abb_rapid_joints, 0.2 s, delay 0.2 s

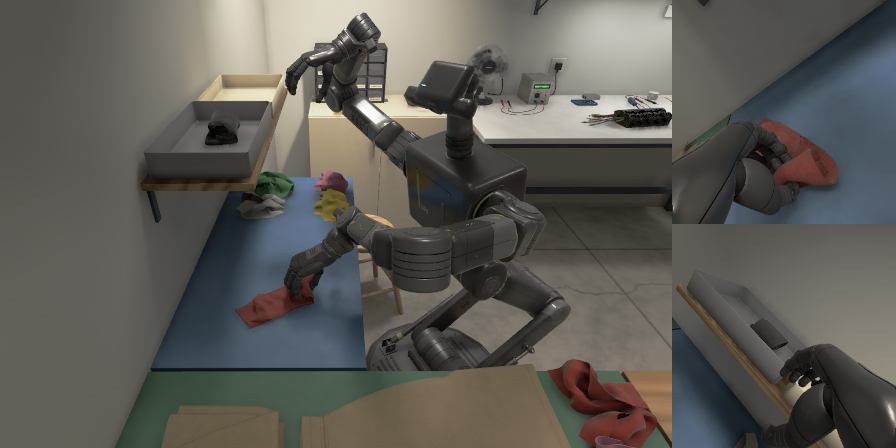R joints 145 69 -59 120 -86 106 -131, 346 -301 1221, 39 1 -92, 92 1 39, 62, tips 15 8 124, 21 85 125, 4 85 125, -12 86 121, -27 88 110. L joints 116 20 -112 121 48 -71 102, 472 -8 825, 12 -3 -99, -97 22 -12, 22, tips 15 -29 124, 21 -67 125, 4 -65 125, -12 -64 122, -27 -66 109. Torso joints 171. Base. Camera 702 760 1538, -32 -77 -55, -92 39 0
T_ROB_R: MoveAbsJ [145.0,69.2,-59.3,119.6,-86.2,106.4,-130.6], vmax, fine, tool0;
T_ROB_R: g_MoveTo 62.3;
T_ROB_R: Set_thumb [15.0,8.0,124.2];
T_ROB_R: Set_index [21.1,85.2,125.4];
T_ROB_R: Set_middle [3.7,85.5,124.9];
T_ROB_R: Set_ring [-12.2,86.1,121.3];
T_ROB_R: Set_little [-27.3,88.1,109.5];
T_ROB_L: MoveAbsJ [115.9,19.9,-112.3,120.8,47.6,-70.8,102.0], vmax, fine, tool0;
T_ROB_L: g_MoveTo 21.9;
T_ROB_L: Set_thumb [15.1,-29.1,124.5];
T_ROB_L: Set_index [21.0,-66.7,125.5];
T_ROB_L: Set_middle [3.8,-65.2,125.4];
T_ROB_L: Set_ring [-12.5,-64.3,121.6];
T_ROB_L: Set_little [-27.4,-65.8,109.2];
Set_torso [171.1];
Set_base [0.0,0.0,0.0];

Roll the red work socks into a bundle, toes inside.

T_ROB_R: MoveAbsJ [145.0,69.1,-59.3,119.5,-86.2,106.4,-130.6], vmax, fine, tool0;
T_ROB_R: g_MoveTo 62.4;
T_ROB_R: Set_index [21.2,85.9,124.6];
T_ROB_R: Set_middle [3.7,85.7,124.7];
T_ROB_R: Set_ring [-12.2,85.9,121.3];
T_ROB_R: Set_little [-27.2,88.5,108.7];
T_ROB_L: MoveAbsJ [116.6,19.7,-110.3,114.1,61.8,-67.0,91.2], vmax, fine, tool0;
T_ROB_L: g_MoveTo 0.0;
T_ROB_L: Set_thumb [15.0,-37.3,124.9];
T_ROB_L: Set_index [21.0,-59.1,125.5];
T_ROB_L: Set_middle [3.7,-56.6,125.5];
T_ROB_L: Set_ring [-12.5,-56.3,121.7];
T_ROB_L: Set_little [-27.4,-57.9,109.2];
Set_base [0.1,0.0,0.0];
